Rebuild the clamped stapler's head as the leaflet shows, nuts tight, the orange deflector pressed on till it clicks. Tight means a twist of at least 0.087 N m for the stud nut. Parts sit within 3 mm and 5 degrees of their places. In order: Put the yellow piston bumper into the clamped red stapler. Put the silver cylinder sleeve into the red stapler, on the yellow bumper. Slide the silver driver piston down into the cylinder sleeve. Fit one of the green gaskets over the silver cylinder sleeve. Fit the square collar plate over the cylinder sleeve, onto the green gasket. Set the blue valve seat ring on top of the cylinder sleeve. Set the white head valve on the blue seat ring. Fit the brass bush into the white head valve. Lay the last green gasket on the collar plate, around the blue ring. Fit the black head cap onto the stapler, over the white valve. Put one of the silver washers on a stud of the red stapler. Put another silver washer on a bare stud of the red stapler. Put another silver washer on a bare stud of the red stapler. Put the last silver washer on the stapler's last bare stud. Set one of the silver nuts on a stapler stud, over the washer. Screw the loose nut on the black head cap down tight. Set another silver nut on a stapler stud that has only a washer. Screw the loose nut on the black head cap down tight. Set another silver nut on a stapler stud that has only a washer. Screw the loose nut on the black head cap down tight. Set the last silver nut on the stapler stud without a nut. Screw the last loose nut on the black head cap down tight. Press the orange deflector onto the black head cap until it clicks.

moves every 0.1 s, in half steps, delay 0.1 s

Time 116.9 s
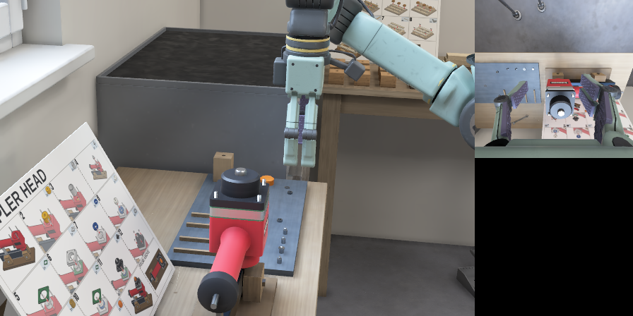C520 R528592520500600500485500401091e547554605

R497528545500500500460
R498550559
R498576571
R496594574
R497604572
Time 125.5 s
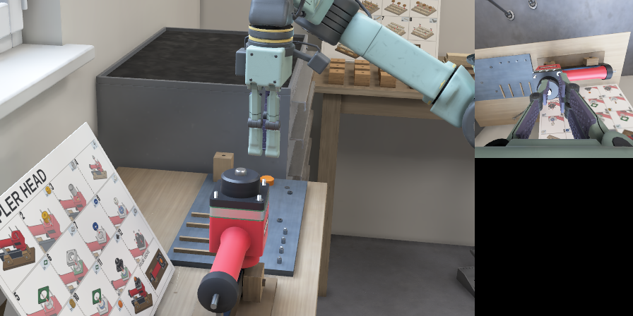C520 R514586514500600499473499404019e543553595

R513482609500532500500
R514504612500536500500
R513522609501540498500
R513530609501546498500e561508591
R512536604501548498500
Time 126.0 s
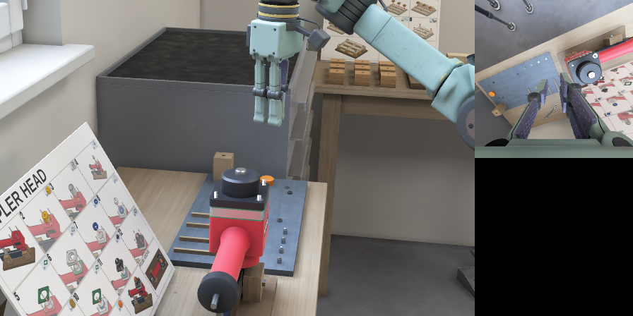C520 R518584542499600499445499417022e555551617

R512540599500550500500
R512542595500550500500
R511544592500550500500
R511546589501550498500
R511550589501552498500
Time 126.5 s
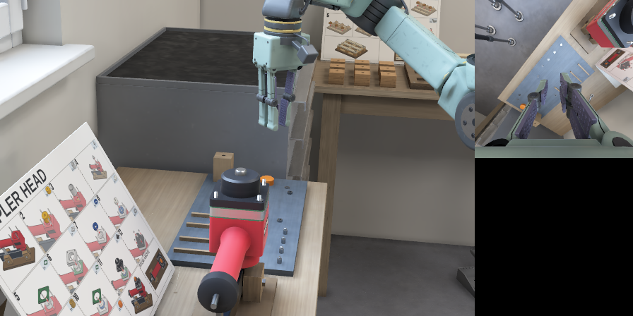C520 R521595567498600499414498449022e573555637

R511552589500552500500
R512552588500552500500e575516546
R512554588500550500500e573514538
R512556588500548500500
R511560589500548500500
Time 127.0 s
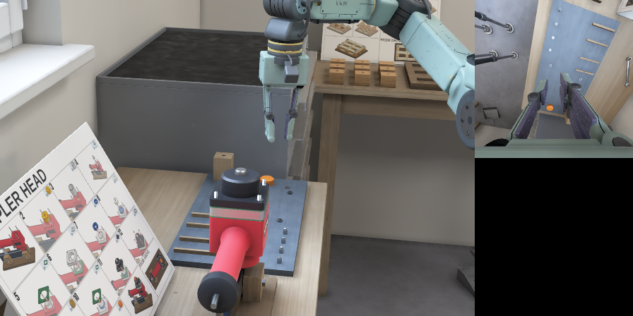C520 R524609590498600500400498493022e591560649

R511562589500546500500
R512566588502542501500
R512570590502540501500
R511574592502534501500
R509578588502528501500
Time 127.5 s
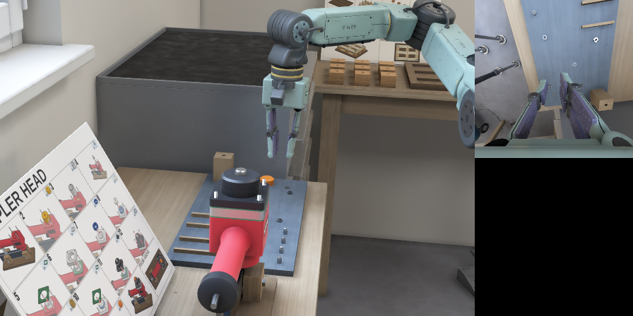C520 R528626614498600500405498532022e607568656

R509578577502520501500
R509570561500512500500
R506554538500506500500
R502536520
R500518504
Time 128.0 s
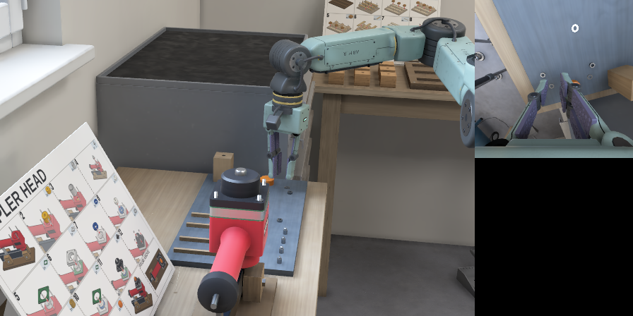C520 R530644630498600500410498544022e616577659

R500506500
R500500500
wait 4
R500500500500500500485
hold
hold
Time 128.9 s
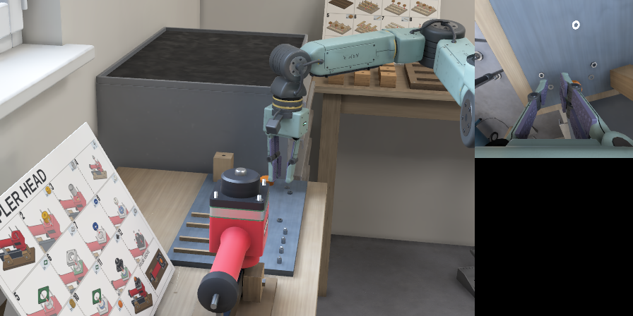C520 R530645630498600501410498544022e616578659

hold
hold
hold
R500504500499500502500
R500510500
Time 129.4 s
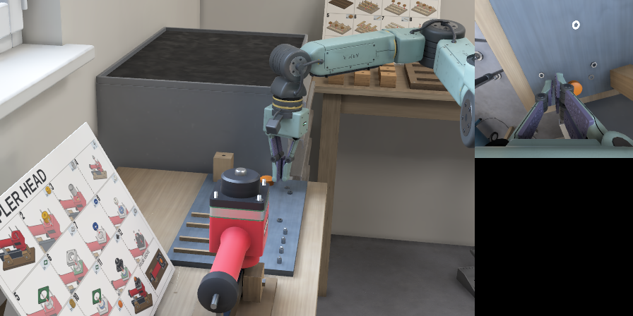C520 R530645630498600501410498544004e616578659

R500518500497500501500
R500524500
R500526500
R500520500
R500512500
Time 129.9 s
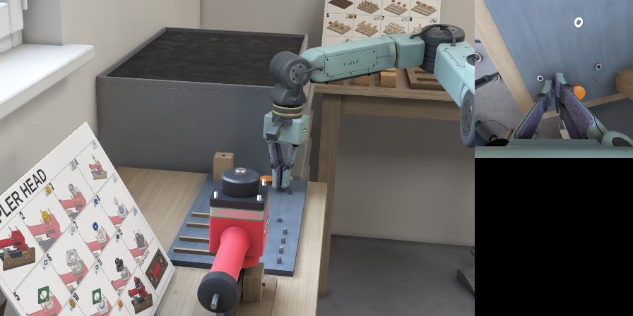C520 R530650630498600499410498544004e617581659

hold
hold
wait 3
R502502504
R506504506
R509504512
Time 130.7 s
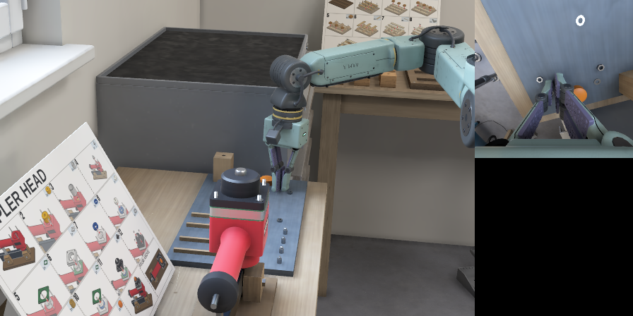C520 R530651630497600499410498544004e617582660

R512504519
R513504526
R513504526
R510504522500502500500
R508504518500508500500
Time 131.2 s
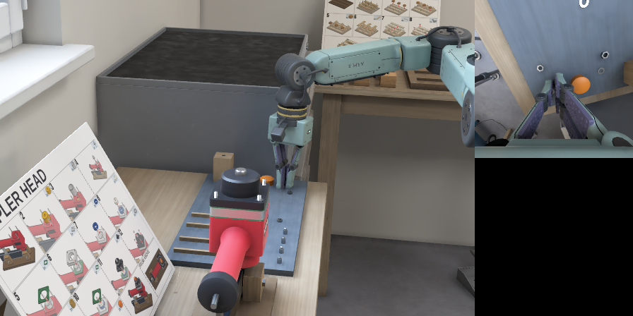C520 R533651635497600499410498544004e621582660

R505504515500514500500
R503504511500522500500
R501504510500530500500
R503504511500536500500
R503504511500538500500
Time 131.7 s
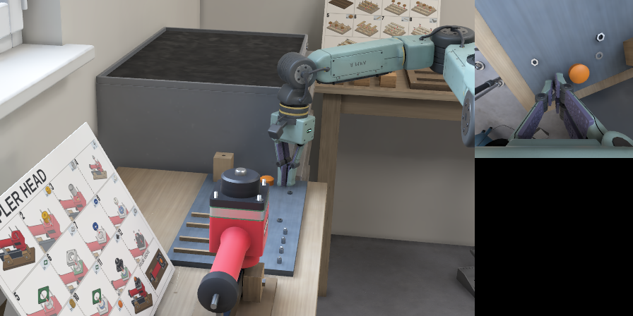C520 R534651638497600500420498560004e623582660

R505504512500538500500
R503504511500538500497
R506504510500538500503
R506504510502538501500
R507504508502538501500
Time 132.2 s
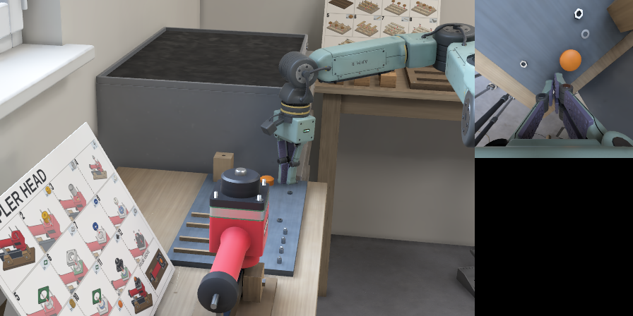C520 R535651641497600501444498583002e624580659

R505504507502538501500
R506504506502532501500
R508504507502524501500
R509504505502516501500
R511504504504510500500
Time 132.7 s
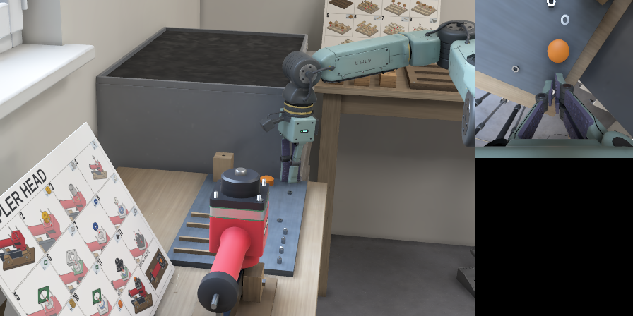C520 R536651642496600503468496595003e626579659

R514504504
R512504503
R508504502500502500500
R503506502500504500500
R502506501500504500500
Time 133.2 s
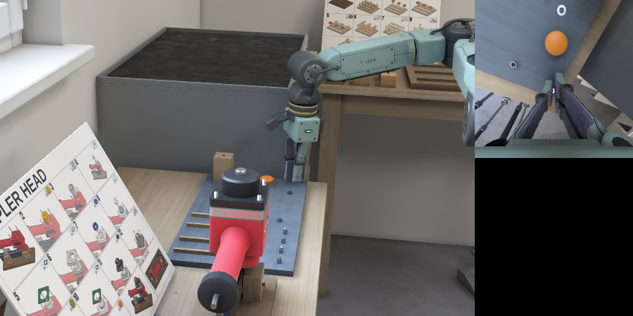C520 R538651643496600505472494596003e628577659

R502506501500504500500
R502506501500504500500
R502506501501506498500
R502506501501506498500
R502506501500504500500
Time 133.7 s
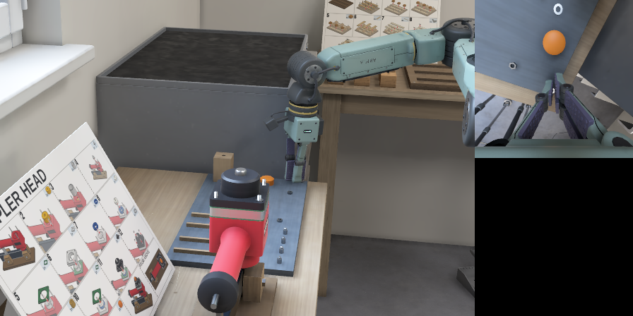C520 R539651643497600505476494597003e628577659

R502506501500504500500
R501506503500506500500
hold
R502506501500504500500
R502506501500504500500
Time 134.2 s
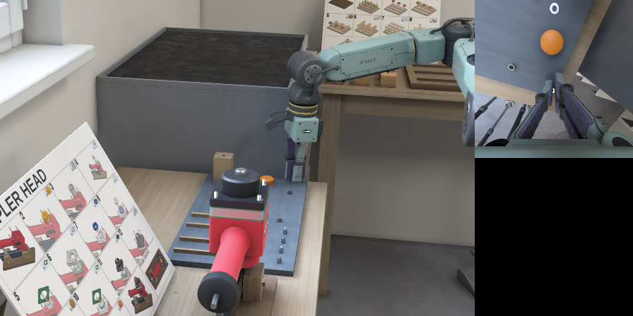C520 R539651643497600505480494598003e628577658

R501506503500506500500
R501506503500506500500
hold
R502506501500504500500
R501506503500506500500
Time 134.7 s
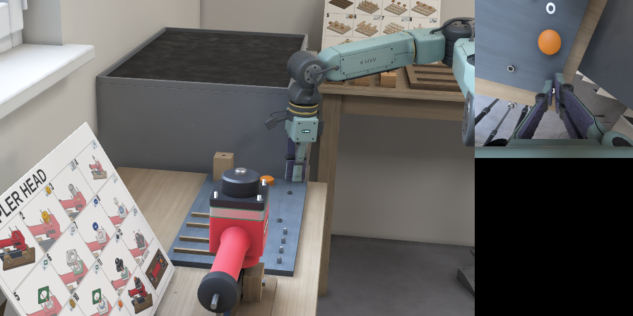C520 R539651643497600505484494598003e628577658

hold
R501506503501504498500
R499506502501504498500
R500506500502506501500
R499506502502506501500
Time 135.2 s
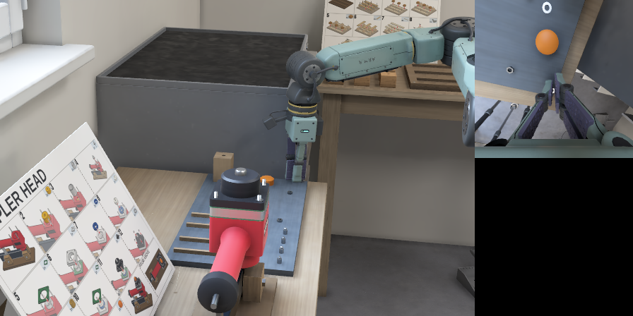C520 R539651643498600506488494599003e628577658

R501506503500504500500
R501506503500504500500
R501506503500504500500
R499506502500504500500
R499506502500504500500
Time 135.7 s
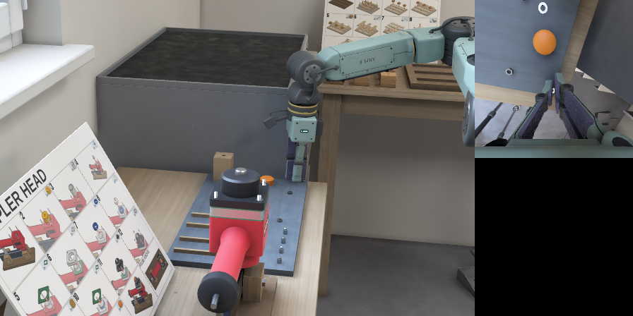C520 R539651644498600506492494599003e628576658

R499506502502506501500
hold
R502506501500504500500
R503506502
R508506502500502500500
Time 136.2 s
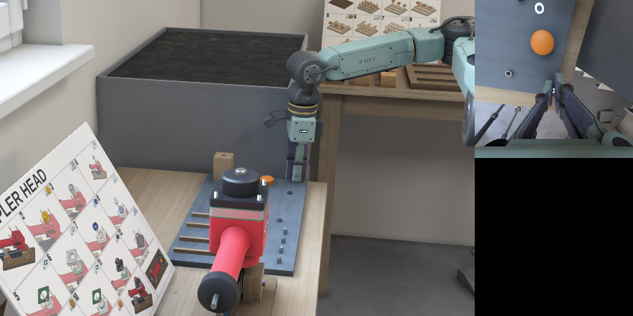C520 R539651644498600506496494600003e628576658

R509506501
R504506500
hold
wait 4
R504506500
R507506500
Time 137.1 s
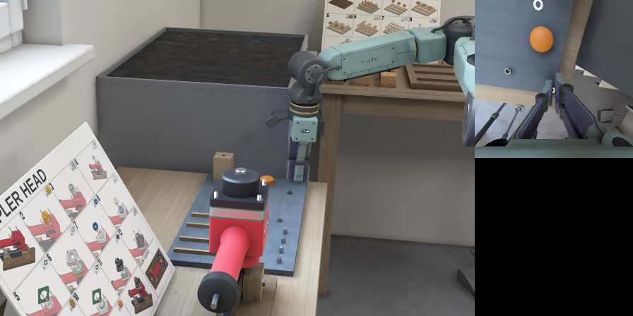C520 R540651644498600506496494600003e629576658

R509506501
hold
hold
hold
R499504502
R496504502
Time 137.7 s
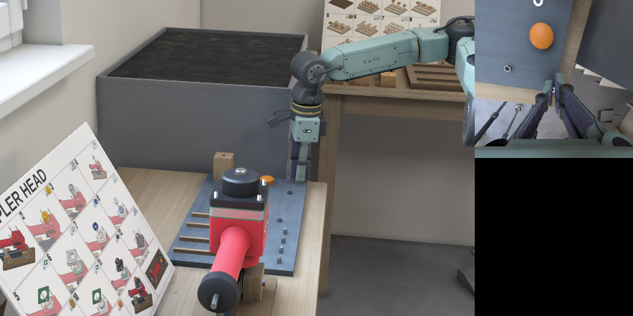C520 R541651644498600506496494600003e630576658

R495504501
hold
R497504501
hold
R497502501
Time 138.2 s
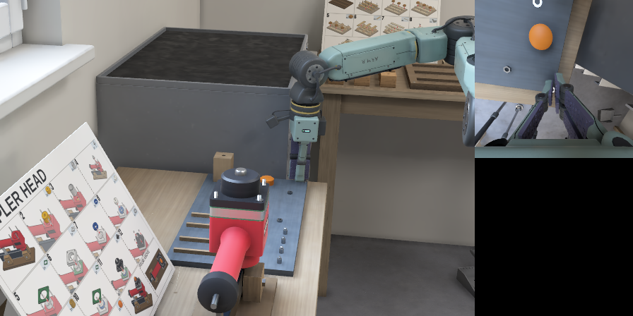C520 R541651644498600506496494600003e629576658

R497492501
R500482500
R515478497501504498500e515492497
R531482495502506497518
R535490492501508498500
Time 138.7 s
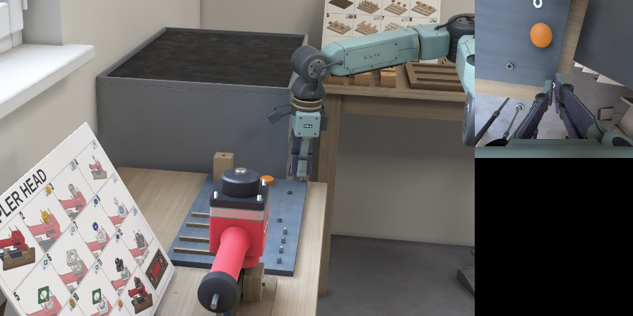C520 R542648644499600506498494600003e630575658

R532496493501506498500
R518500497
hold
hold
hold
hold
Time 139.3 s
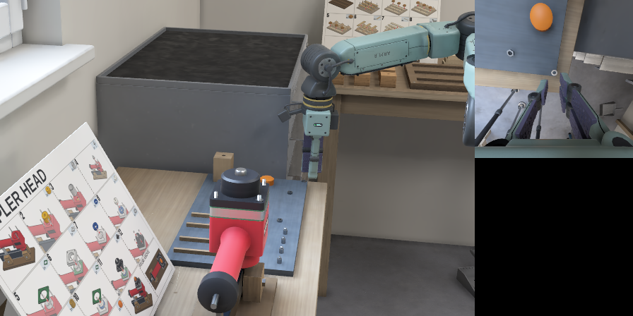C520 R548647643500600507501493600021e635573657

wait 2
R497490501500504500500
R492480502503508499500
R477484508507518500500
R464496514509526501500
R461504515507522500500
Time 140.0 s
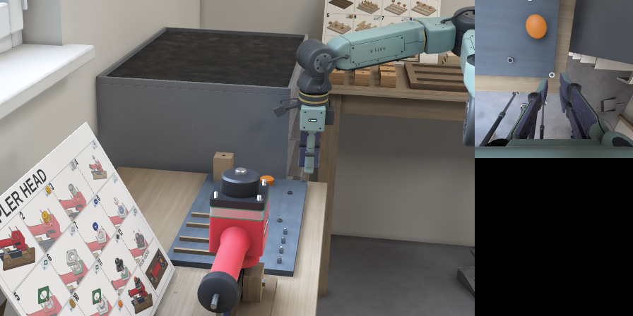C520 R544644644501599510510490599021e633571657

R470506512505514499500
R484504507
R495502501
hold
hold
hold
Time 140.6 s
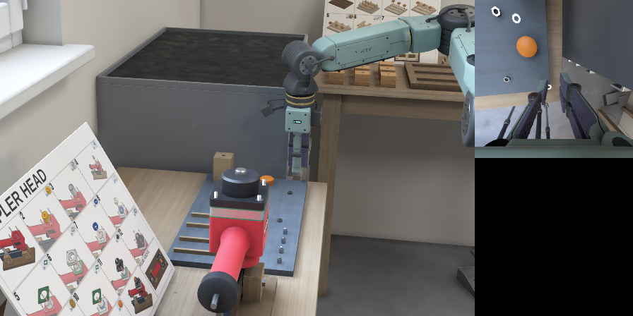C520 R539645646503599513518487597021e625570657

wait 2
R500508500498498503485
R498514499494498506500
R499522497491496504500
R499526497489494503500
R500524500
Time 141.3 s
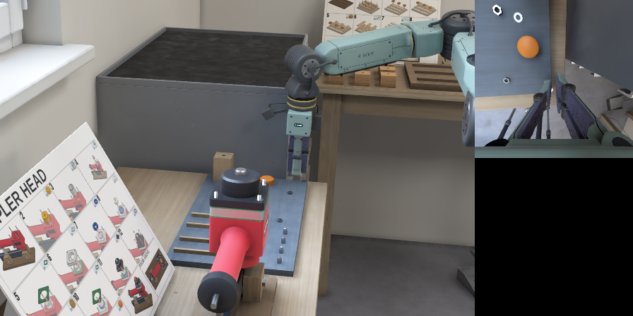C520 R539648646500600509516492598004e627573658

R500516500
R500508500
hold
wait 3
R505502499
R509504496
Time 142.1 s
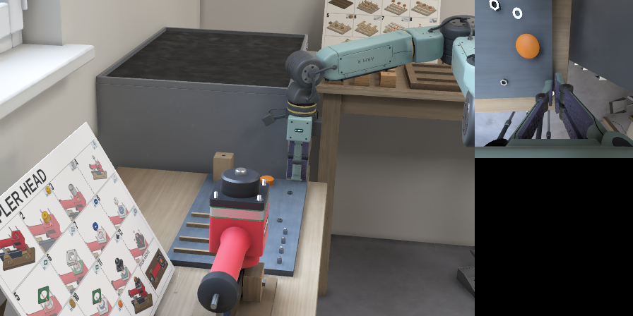C520 R539651645499600506515494599003e627576658

R511504497
R510504499
R508504498
R508504498
hold
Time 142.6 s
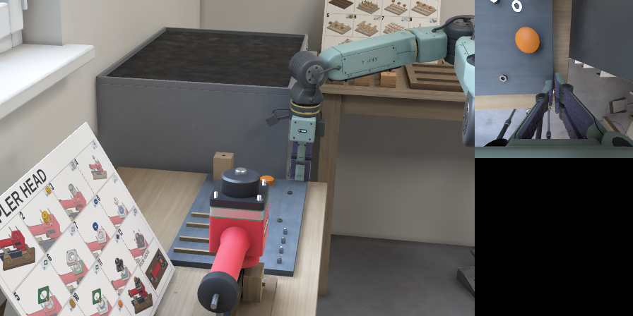C520 R541651645499600507515494599002e629576658

hold
hold
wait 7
R496498502
R493492505
R499482502501494498500
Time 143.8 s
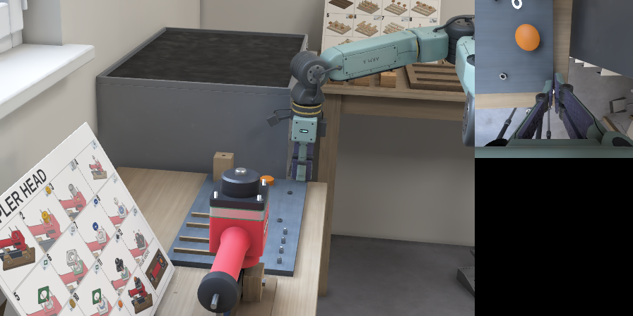C520 R542651645499600506515494599003e630575658

R514476496501490498519
R528476491501484498500
R532482489501480498500
R527494490501484498500
R516506493499492497500
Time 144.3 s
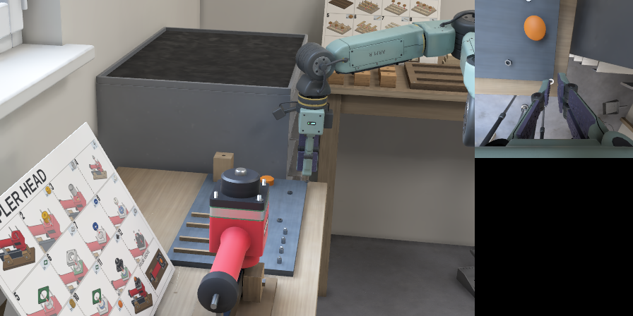C520 R545646644499600507505493600018e634572657

R506508497
hold
hold
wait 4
R502510501
R502520501
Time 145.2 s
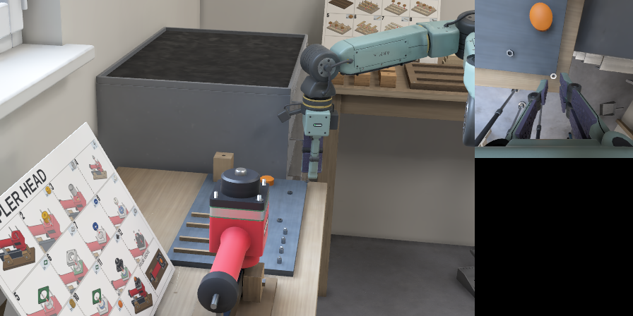C520 R548647643500600507501493600021e635573657

R500524500
R498520499
R498514499
R497506501
hold
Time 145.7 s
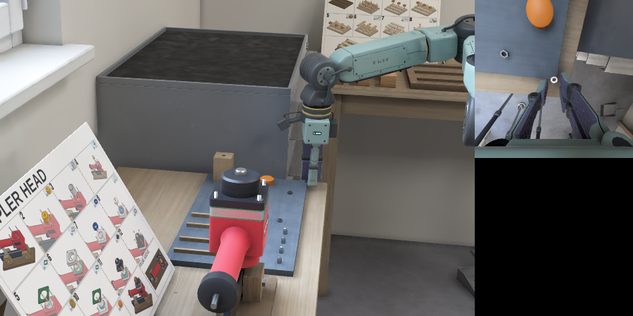C520 R547652643500600507501493600021e634575657

hold
R500500500500500500488
hold
hold
R499498502
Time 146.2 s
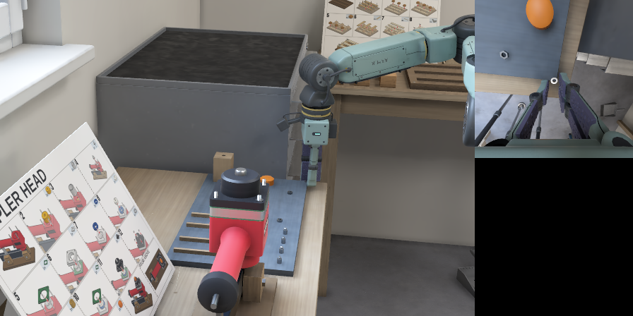C520 R547652643501600507501493600015e634575657

hold
hold
R507500500
R516500500
R516502500
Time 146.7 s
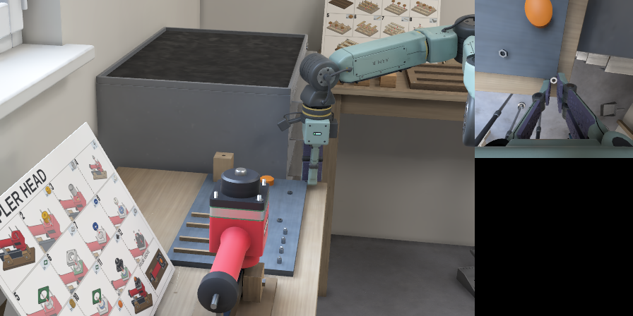C520 R548652643501600507501493600011e634575657

R507504500
R496506500
R488502500
R487500499
R488500500
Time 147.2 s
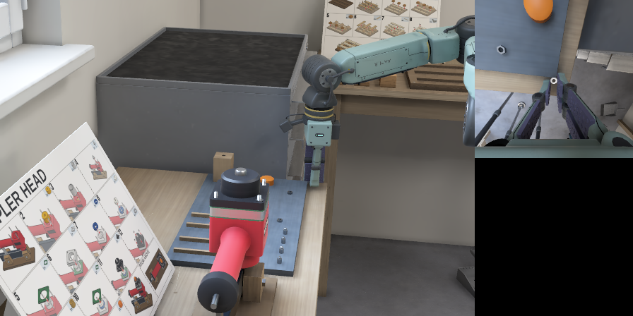C520 R549653643501600507501493600011e636575657

hold
R496500500501500503497
R502498501
R507498500
hold
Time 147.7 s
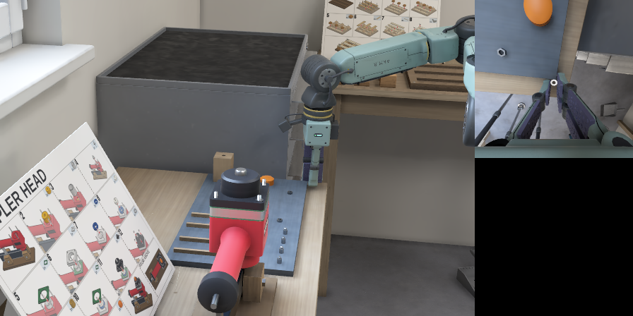C520 R548653643500600507501493600011e635575657

hold
hold
R500490500
R499474497
R497448485
R491428467500498500500
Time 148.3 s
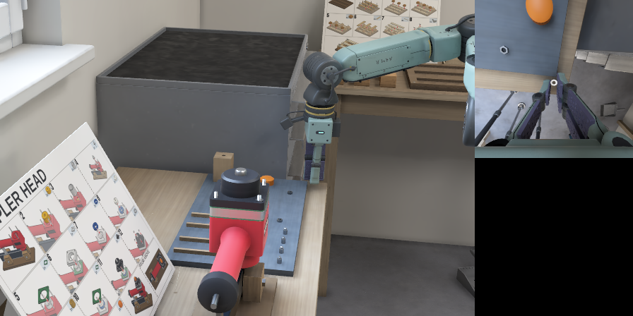C520 R549650643500600507501493600011e636574657

R484416440498496499500
R476418417498496499495
R472426401498494499500e443464495
R471432395498492499500e428496505
R469438390497490498500e417500503
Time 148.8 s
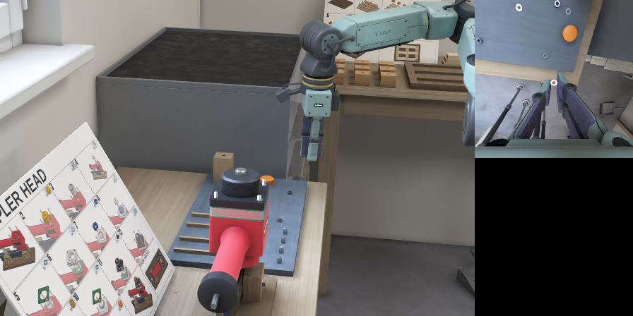C520 R544630626499600507498493600011e629563655

R468444387496490500500e413482491
R468448387497490498500e405478484
R468450387496490500500e396496484
R468452387496488500500e394492476
R468454384496488500500
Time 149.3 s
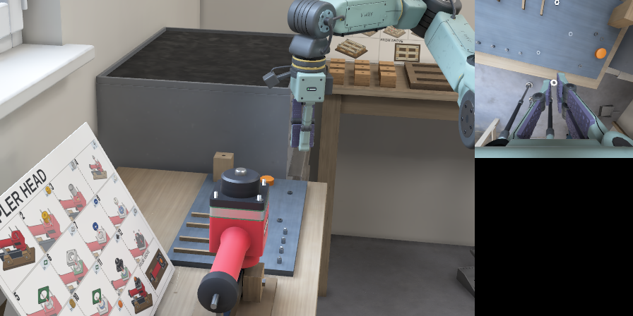C520 R536615597499600505489495599010e605560653

R468458384496488500500e392488456
R467460381496488500500e387498448
R467464381496490500500e394490436
R466466379497490501500e402478425
R467470381497492501500e400498421
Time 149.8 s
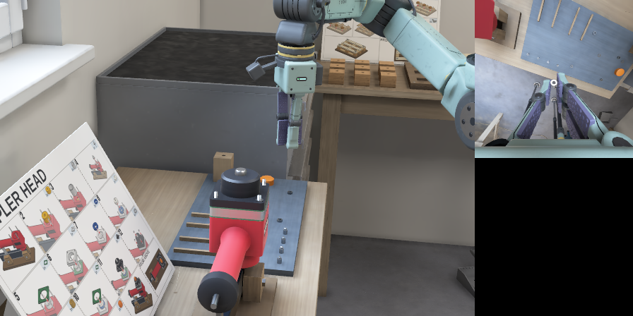C520 R527604567500600502479498598010e577556640

R466474383497492501500e407500414
R465480380497494501500e418492406
R469488385499496502500
R474504404499496502500
R478518430e458516445
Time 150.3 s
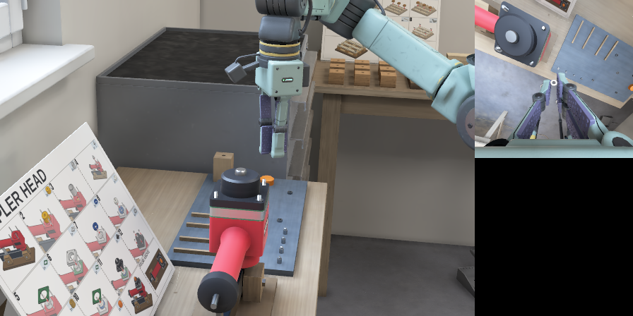C520 R518598536500600501473499596010e554554617

R486526464e468534475
R494528487e480536495
R500518500e491522504
hold
hold
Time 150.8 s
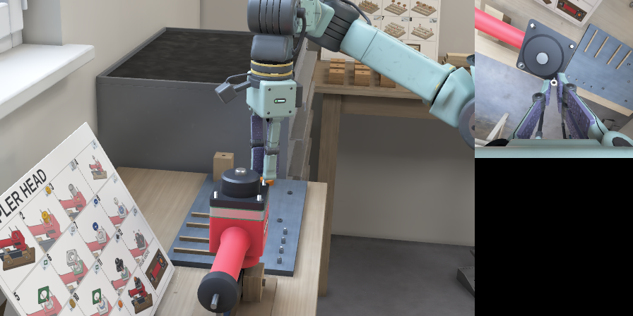C520 R515603526500600500472500596010e546559609

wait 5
R500502500
R500504500
R499508502
R499510502
R500510500
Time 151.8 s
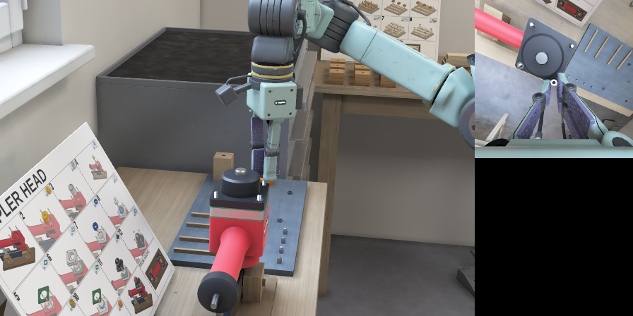C520 R515604526500600500472500596010e546560609

R501510498
R500512500
R500508500
hold
hold
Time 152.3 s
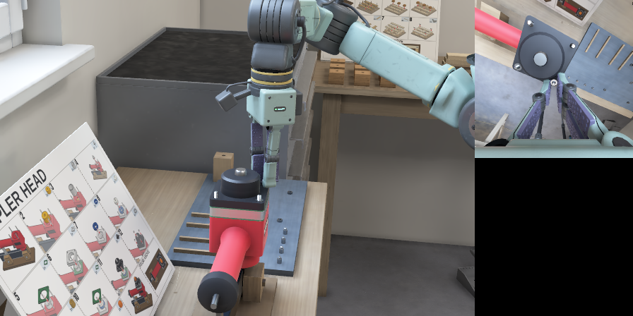C520 R515606526500600500472500596010e546561610

R500502500500500500510
R500502500500500500506
hold
hold
R500504500
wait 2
R500490500
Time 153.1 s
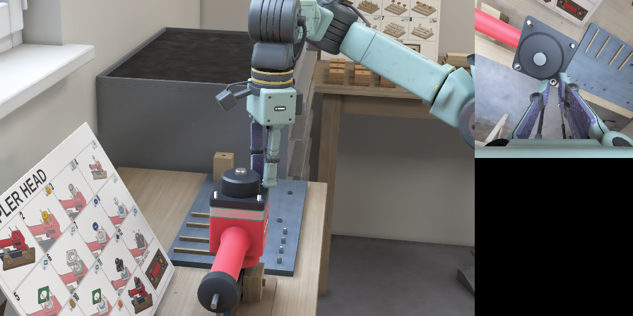C520 R515606526499600500472500596016e546561610

R499476502
R498462515
R496460535500500500506
R492480569
R487506599501498498500
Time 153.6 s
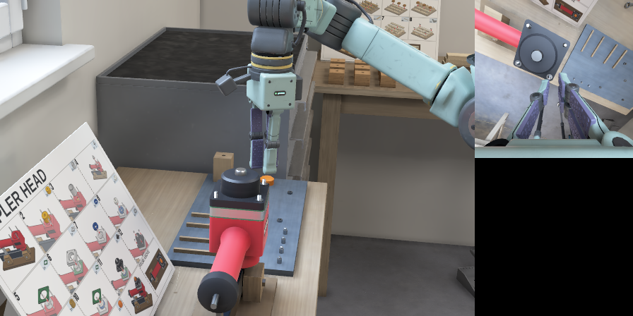C520 R515600530499600500472500596017e548558612

R484530620501496498500
R484544623
R486554624502496501500
R485558621502494501500e562532573
R486562617502494501500e567518564
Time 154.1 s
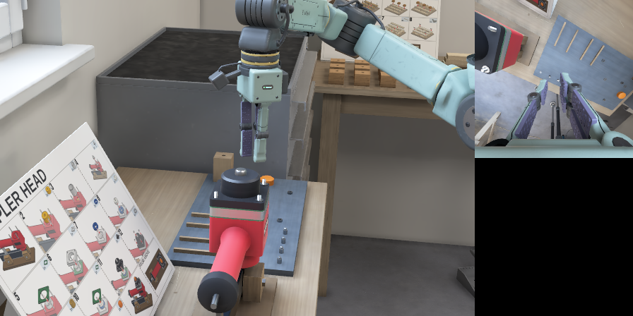C520 R512607559500600500469500595022e560566632

R485566618503496499500
R487568618503496499500
R487572615502496501500
R486576612502496501500
R487578606502496501500
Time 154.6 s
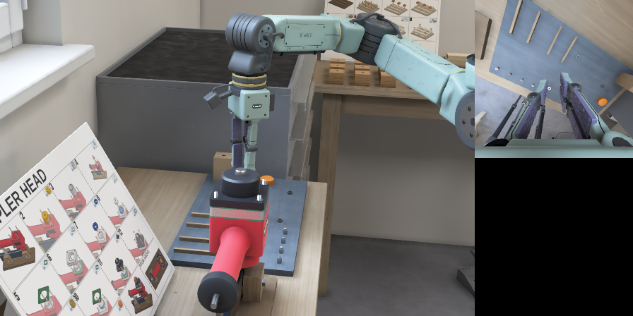C520 R508624589500600501465499594022e576575647

R487578594
R491570576502498501500
R494554550
R497538526
R498518508
